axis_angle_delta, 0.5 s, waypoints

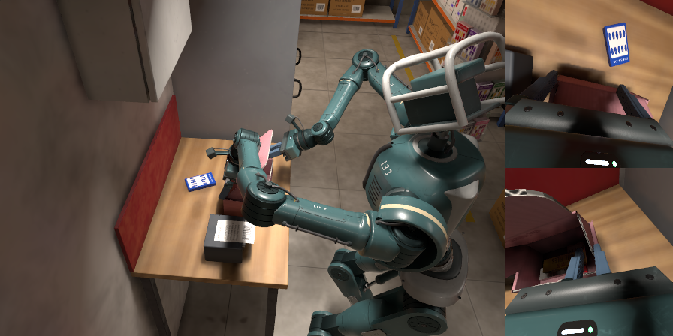R 504 -118 110, 82 23 -53, 23 -97 -7, 20. L 578 48 96, 36 0 -93, 31 -94 12, 110. Base. Camera 138 839 988, 29 -67 -68, -91 -41 1

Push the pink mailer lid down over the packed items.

right position: -4.7 1.4 2.4; rotation: -0.34 0.92 0.18 12.6; gripper: 0.0
left position: 0.2 -0.6 -2.7; rotation: -0.73 0.38 -0.57 0.9
base: 0.0 0.0 0.0
